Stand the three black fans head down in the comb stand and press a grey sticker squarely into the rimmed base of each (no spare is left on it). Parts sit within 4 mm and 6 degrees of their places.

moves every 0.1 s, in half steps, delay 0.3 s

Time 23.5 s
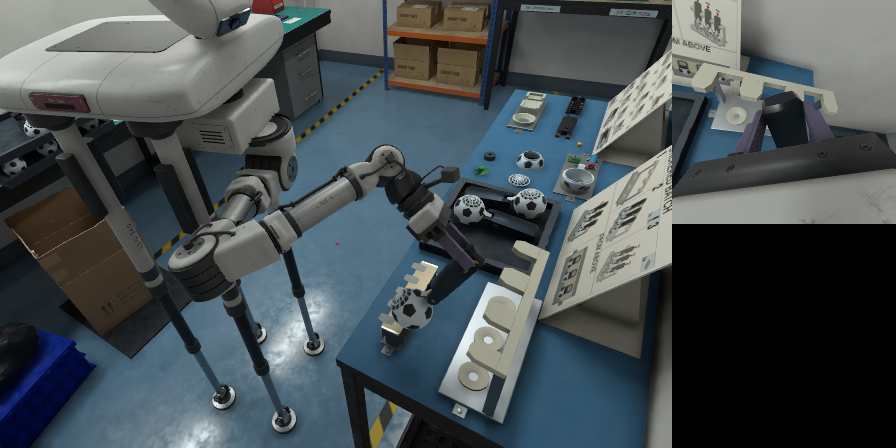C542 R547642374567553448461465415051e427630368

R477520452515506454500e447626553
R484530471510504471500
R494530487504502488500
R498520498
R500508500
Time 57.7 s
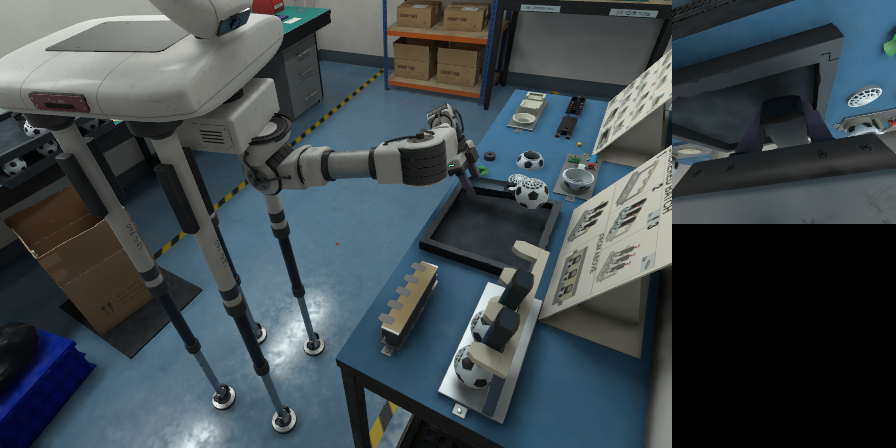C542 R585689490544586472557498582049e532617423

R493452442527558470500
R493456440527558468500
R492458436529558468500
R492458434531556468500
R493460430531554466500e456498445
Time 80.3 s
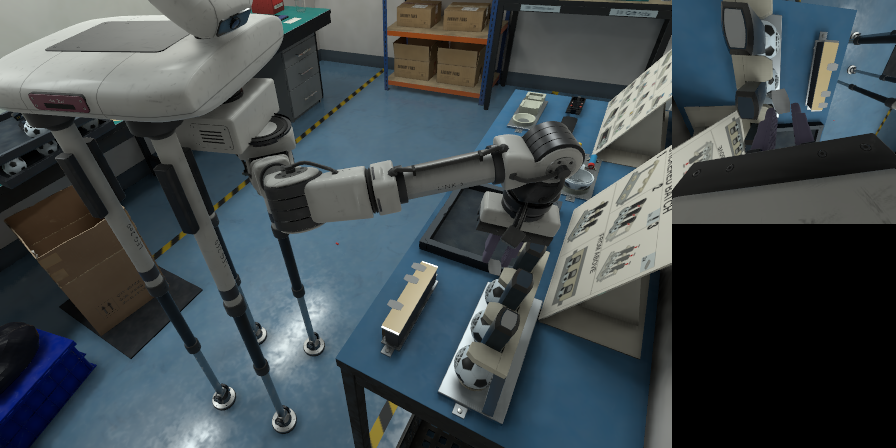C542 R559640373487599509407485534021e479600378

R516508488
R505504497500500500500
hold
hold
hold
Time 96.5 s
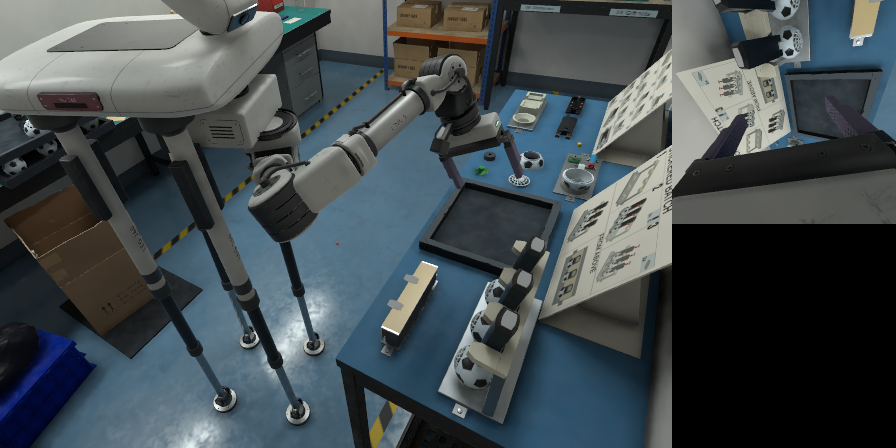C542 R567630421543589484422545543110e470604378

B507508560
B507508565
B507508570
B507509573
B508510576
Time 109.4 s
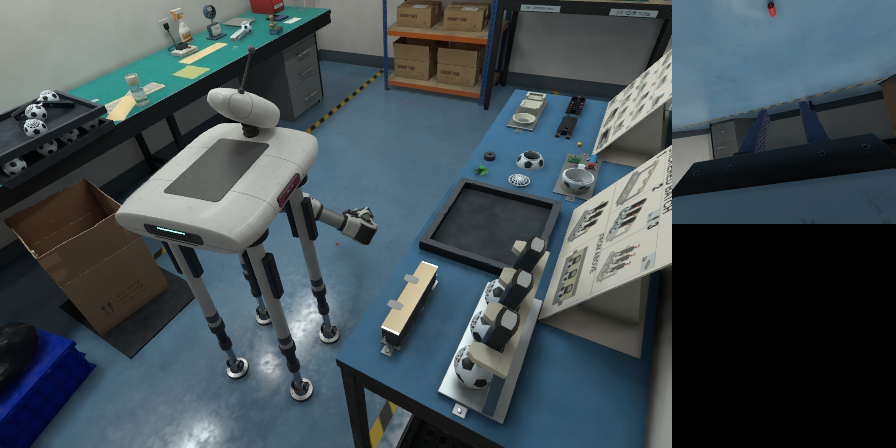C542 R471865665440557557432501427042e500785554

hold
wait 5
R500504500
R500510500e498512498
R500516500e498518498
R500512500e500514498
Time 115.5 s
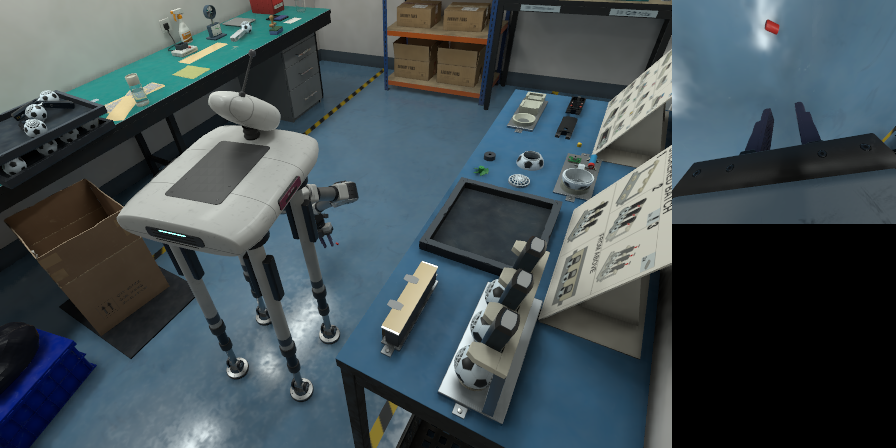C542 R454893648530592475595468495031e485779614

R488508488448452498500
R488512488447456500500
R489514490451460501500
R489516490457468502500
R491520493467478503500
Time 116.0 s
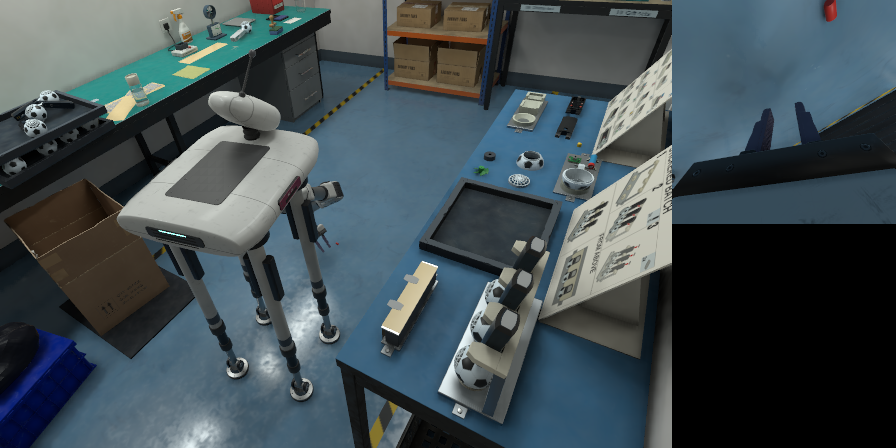C542 R451894644550575457582475552031e466786625

R495520495479486503500
R498514500
R500504500498498500500
R500500500
hold
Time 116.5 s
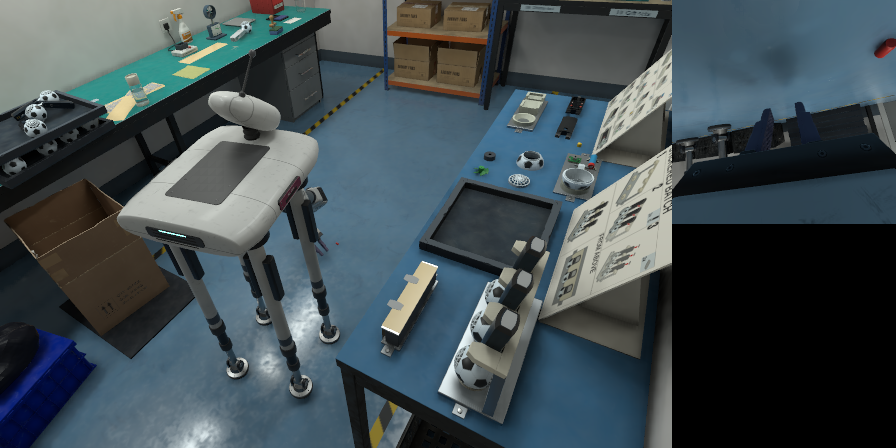C542 R448899642561559447565500576031e447795627

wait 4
B504500500
B516500500
B532500500
B546500500
B553500500
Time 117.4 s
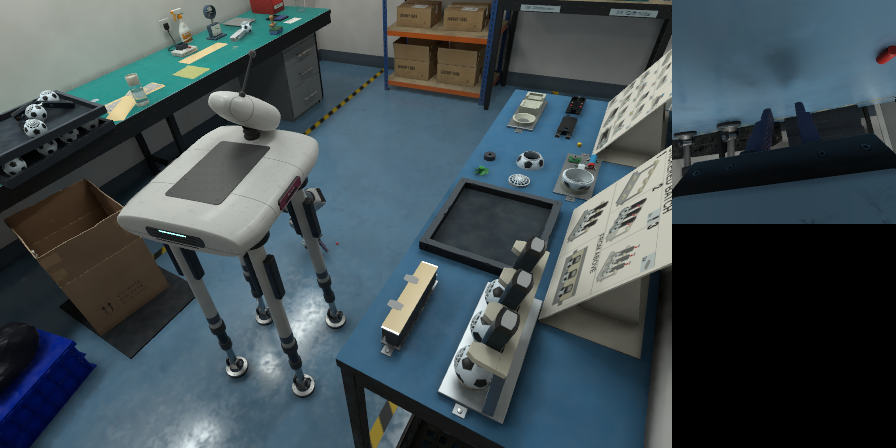C542 R448899642561559448565500576031e447795627

B554500500
B547500500
B534500500
B516500500
hold
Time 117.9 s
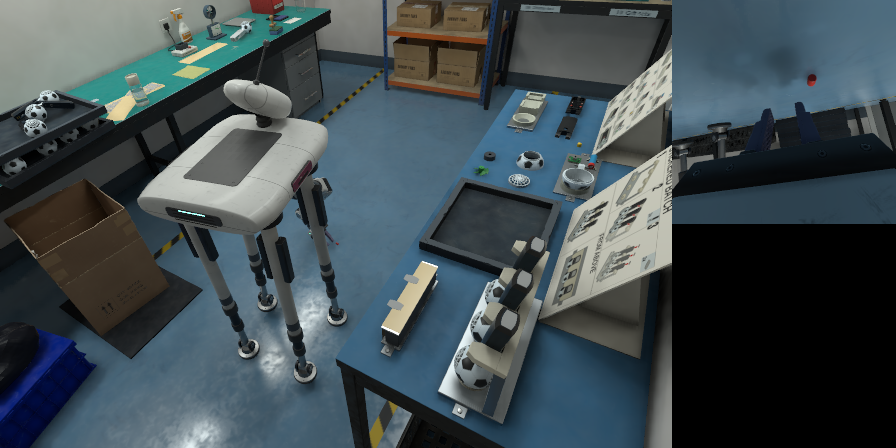C542 R458900666561559448565500576031e457795653

hold
hold
hold
hold
hold
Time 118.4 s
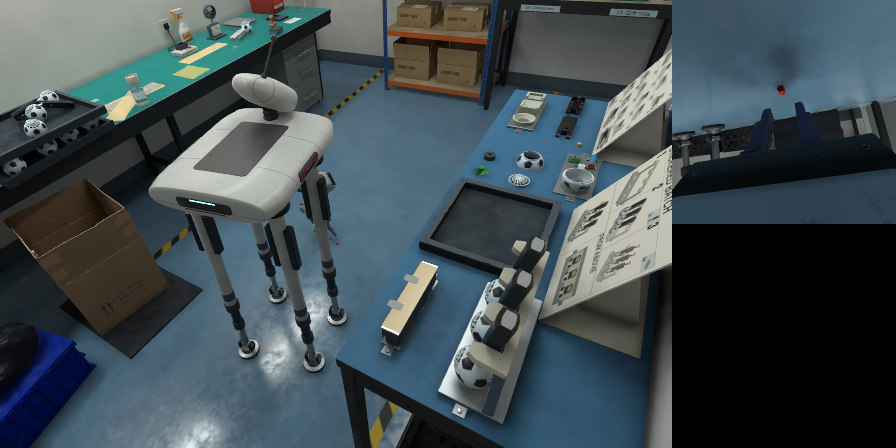C542 R460899672561559447565500576031e459795657

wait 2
R505510495
R511522492500502500500
R516530488
R516530490500502500500e491526476
R511526492
R509520493
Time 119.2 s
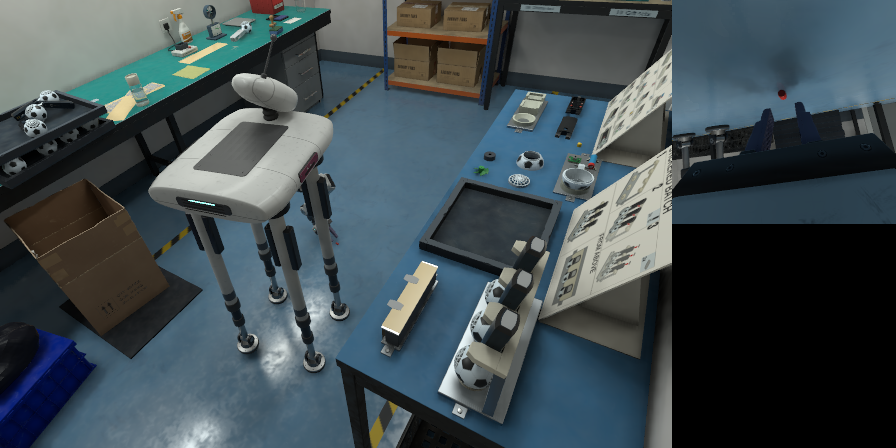C542 R462903671561559447566500575031e458796656

R504514499
R502512498
hold
R500506498
hold
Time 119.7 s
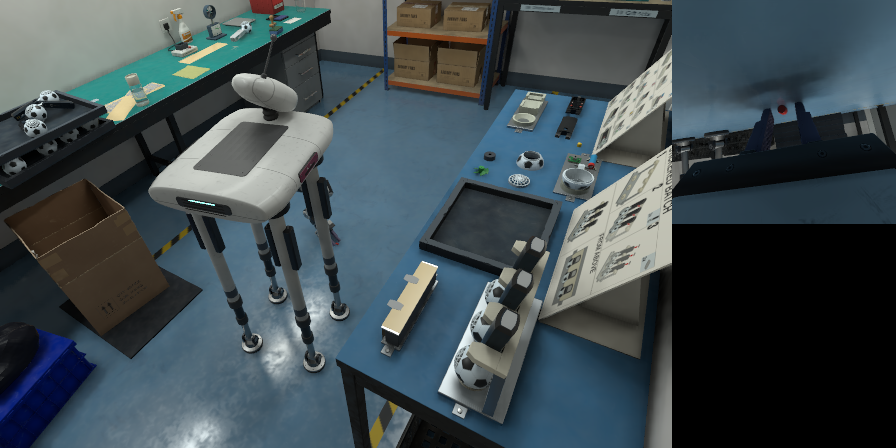C542 R464908669561559446566500575031e454802652

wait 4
R500502498500496502500
R500500498500494502500
hold
hold
hold
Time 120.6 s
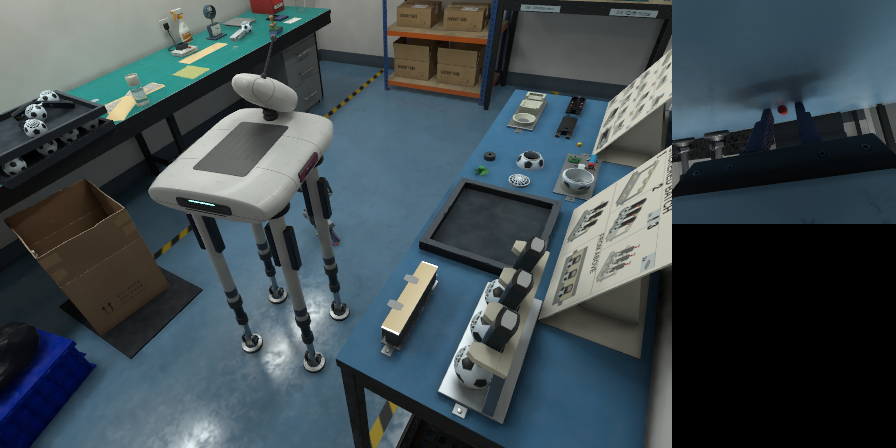C542 R464908669562558448565500576031e455802652

R500500500500500500497
hold
hold
hold
R500500500500500500497
hold
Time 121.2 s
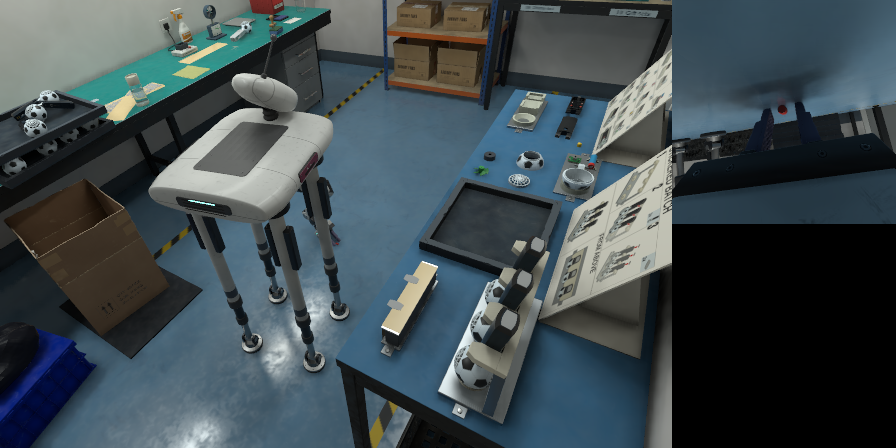C542 R464908669562559448564500577029e455801652

R500500500500500500497
hold
R500500500500500500497
hold
R500500500500500500497
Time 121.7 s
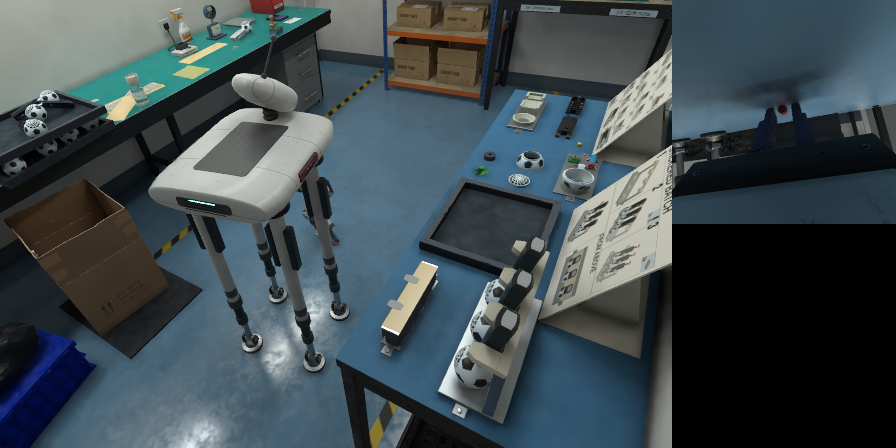C542 R464908669562559448564500577022e455801652

hold
R500500500500500500497
hold
R500500500500500500497
hold
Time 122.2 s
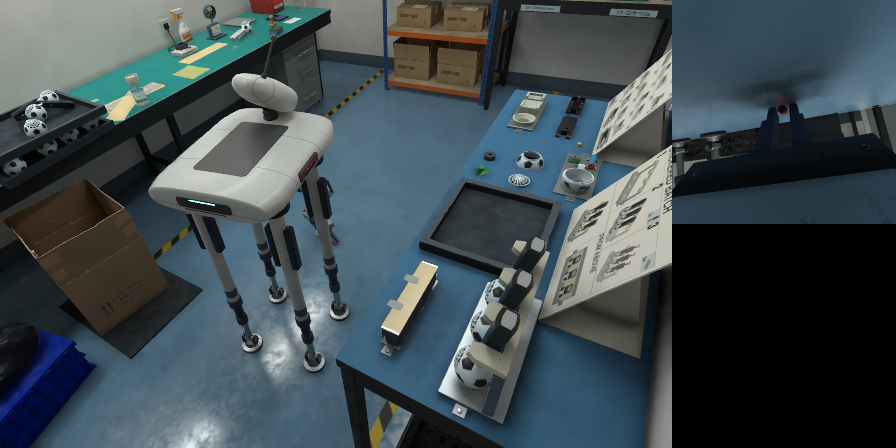C542 R464908669562559448564500577013e455801652

R500500500500500500497
hold
hold
hold
hold
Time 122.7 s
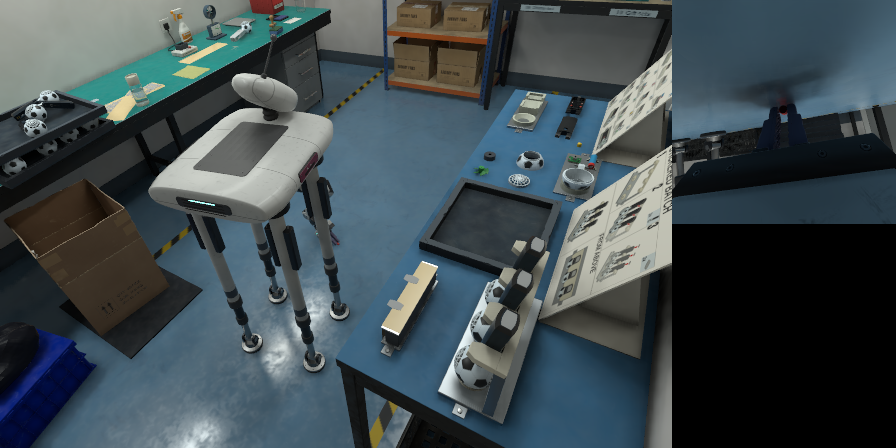C542 R464908669562559448564500577011e455801652

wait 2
R500498500
R500494500e502494500
R500488500e502486500
R500480500e500480500
R500474500e500474498
R500468500e498466498
R500462498e500460500
R500456500e504456501
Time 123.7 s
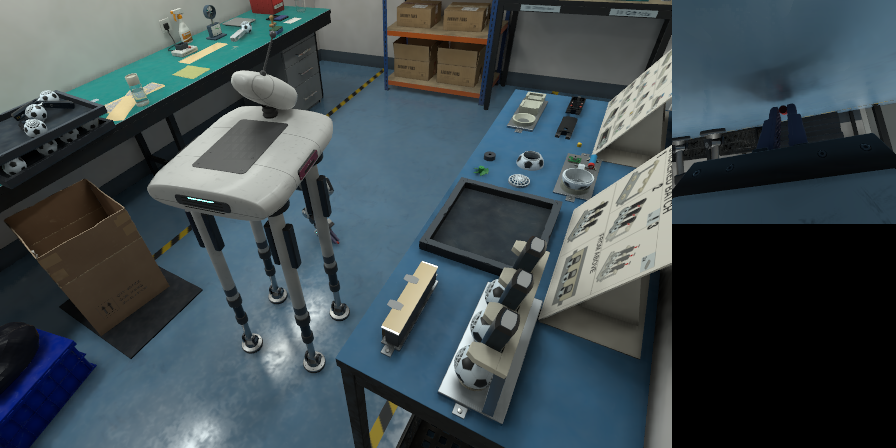C542 R464904669562559448564500577011e456799652

R500450500e512454502
R500450500e512454502
R500456500e504458501
R500460500e500458500
R500460500e500460500
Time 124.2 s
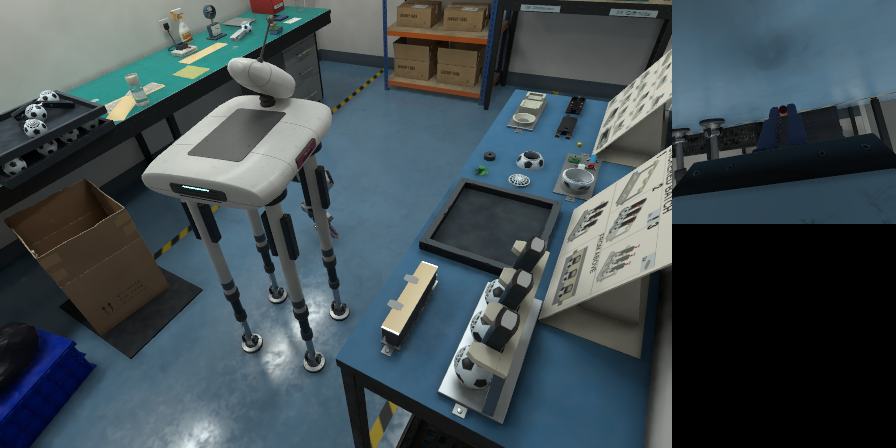C542 R464892669562559448564500577011e458786653

R500462500e498460500
R500462500e498460500
R500462500e498460500
R500458500e502460500
R500460500e502460498
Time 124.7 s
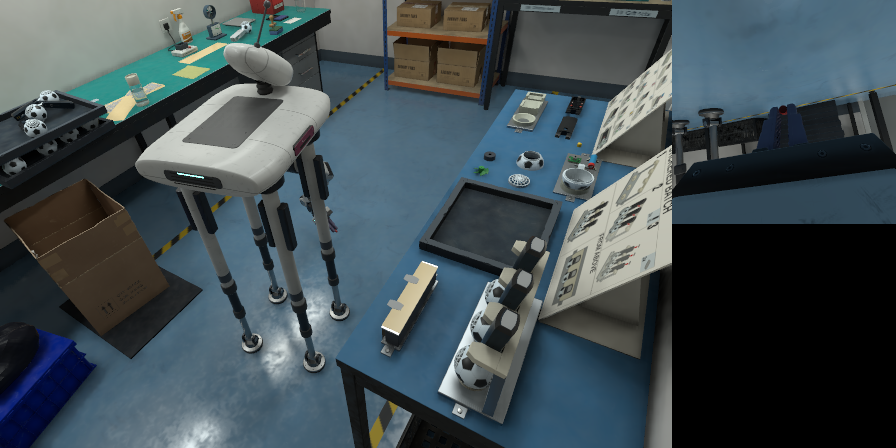C542 R464882669562559448564500577011e458777653

R500460500e500460500
R500462500e498460500
R500462500e498460500
R500462500e500460498
R500460500e500460498
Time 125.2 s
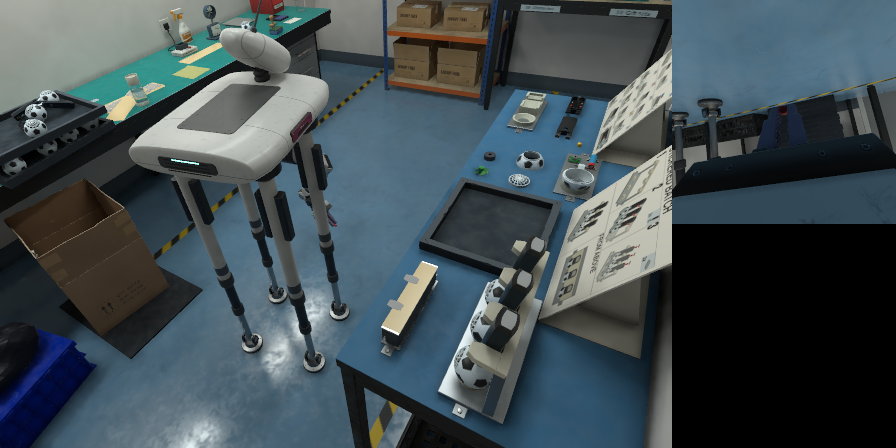C542 R464871669562559448564500577011e458766653

R500460500e500460500
R500460500e500460500
R500460500e500460500
R500460500e500458500
R500460500e500460500
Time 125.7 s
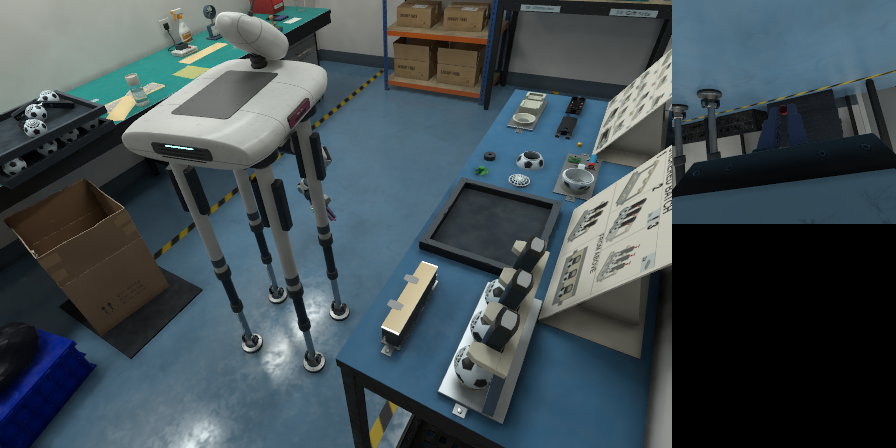C542 R464860669562559448564500577011e458754653

R500460500e500460500
R500460500e500460500
R500460500e500460500
R500460500e500460500
R500462500e498460500
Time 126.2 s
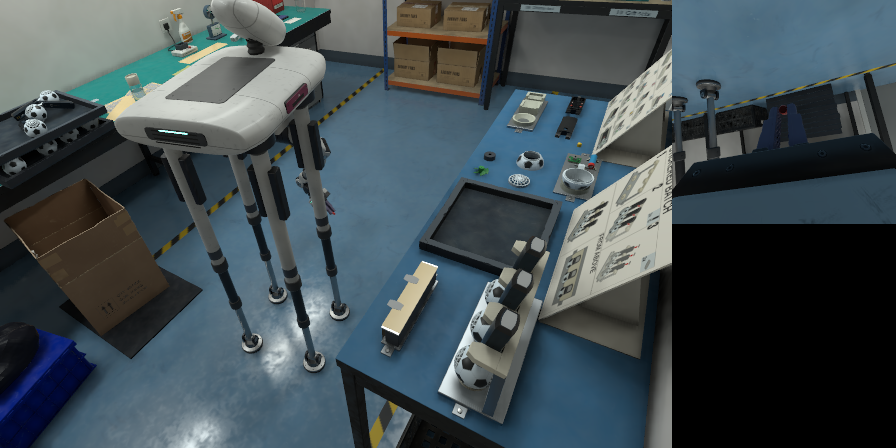C542 R464850669562559448564500577011e458745653

R500462500e498462500
R500462500e498462498
R500460500e500460498
R500458500e502458500
R500460500e500460500
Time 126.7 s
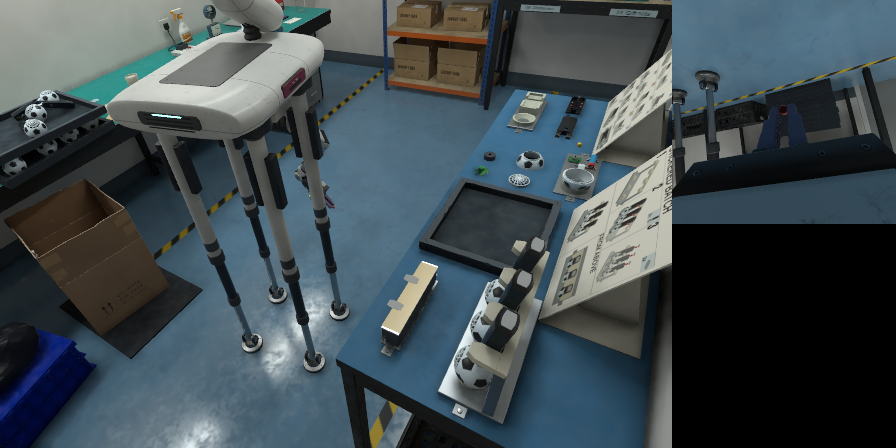C542 R464839669562559448564500577011e458735653

R500462500e498460500
R500462500e498460500
R500458500e502458500
R500458500e502458500
R500460500e500460500
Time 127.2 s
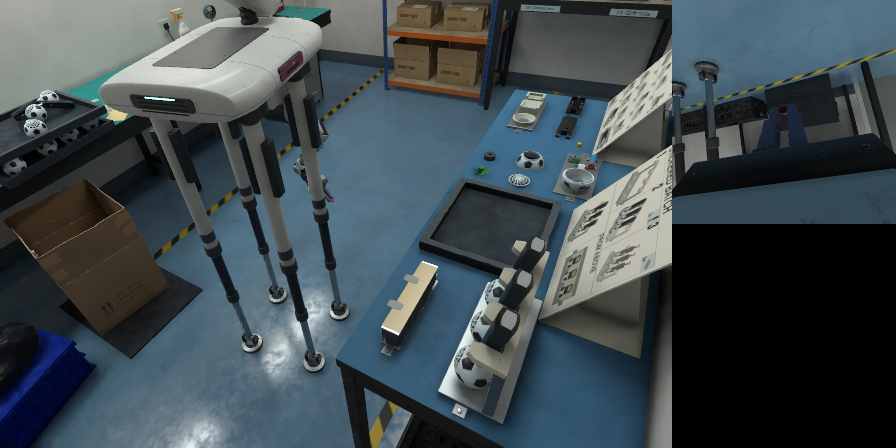C542 R464828669562559448564500577011e458722653

R500462500e498462500
R500462500e498462500
R500460500e500460500
R500462500e498460500
R500466500e494464499
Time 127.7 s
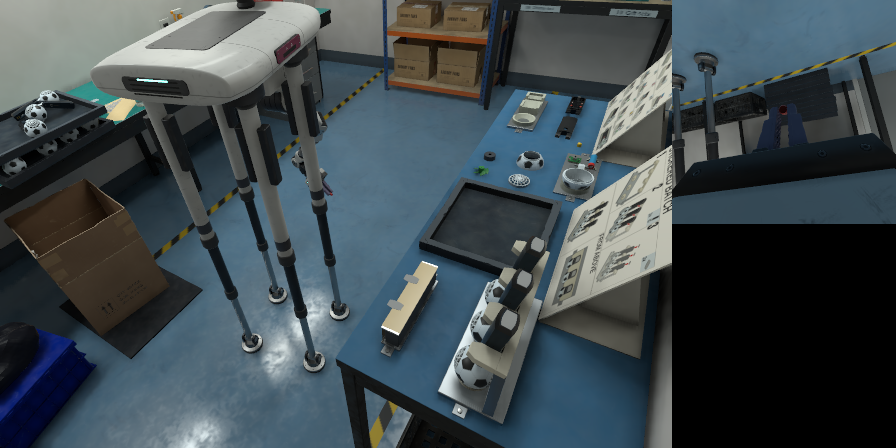C542 R464818669562559448564500577011e458713653

R500472500e486468496
R500478500e488474496
R500486500e496484497
R498494500e500492498
hold
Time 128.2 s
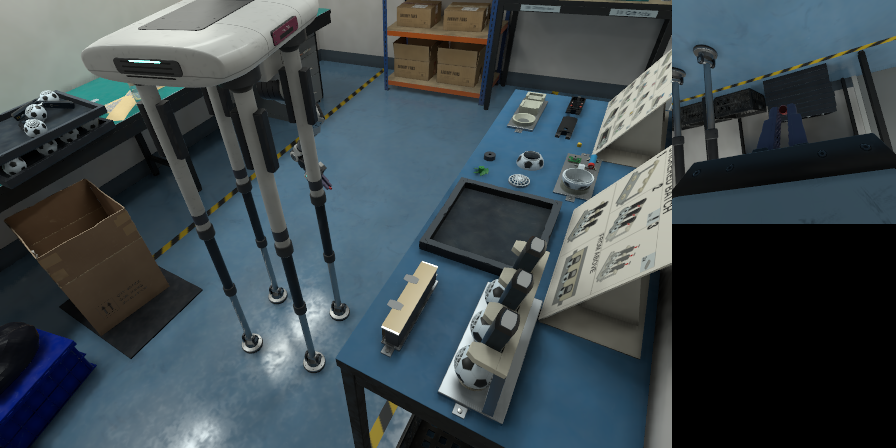C542 R464809669562559448564500577011e456703652

R500498500
hold
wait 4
R504482503
R507462505502500500500
R519438507509504497500
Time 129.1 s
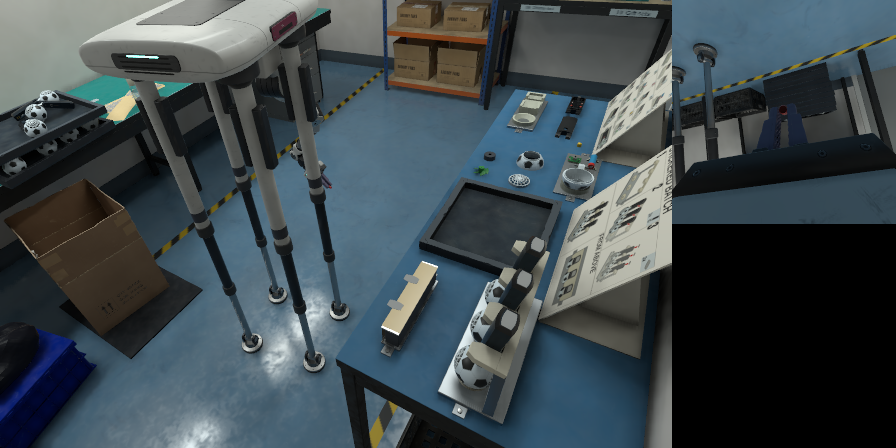C542 R464808669562559448564500577011e455701652

R530420505513506494500
R542402502522512489500e607424504
R553390500533516485500
R561388497543524480500
R565392496552528480500
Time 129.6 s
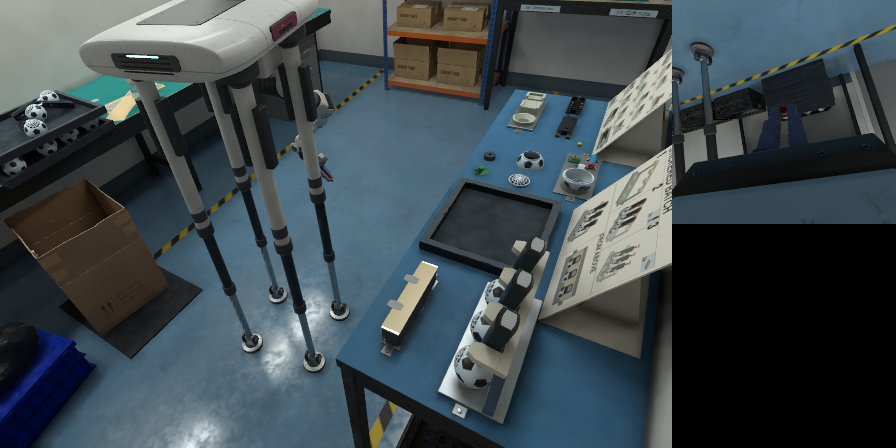C542 R469794670562561451566492575011e476689654

R570394494556532480500e603414449
R570394491557534482500e594414440
R573396489557534484500
R575396489557536486500
R575398489556536488500
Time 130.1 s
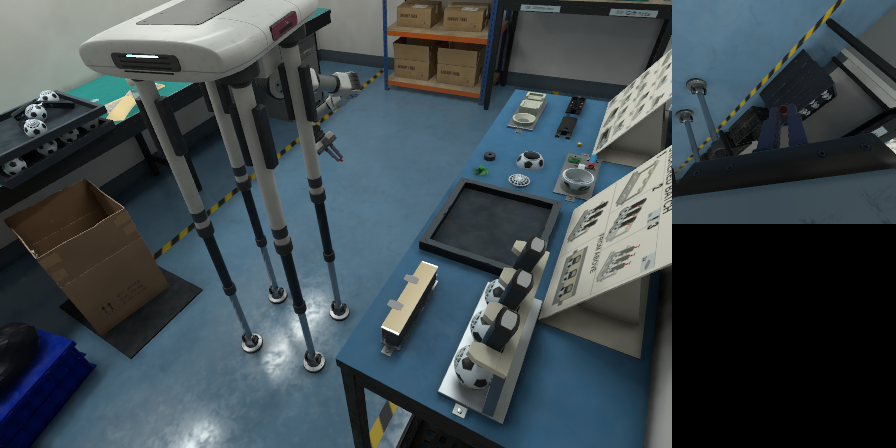C542 R486765669564569465576453545011e505665642

R575398487556536490500e558424398
R575398485556538492500
R573398485555538496500
R571396485557538499500
R571396485557540501500
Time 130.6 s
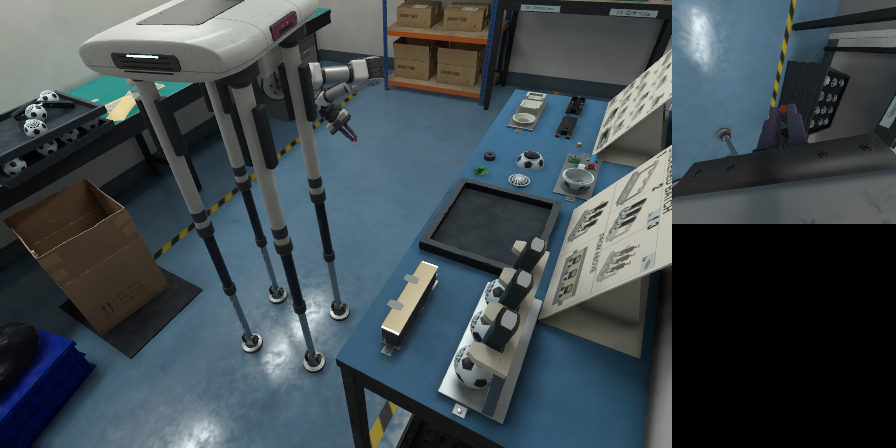C542 R505737665563576483575435490011e523645615

R567394486556542503500e502452367
R563394487556542505500e491462373
R559392487555540508500e481474372
R555388486553538510500e474490381
R547384485547536511500e472492405
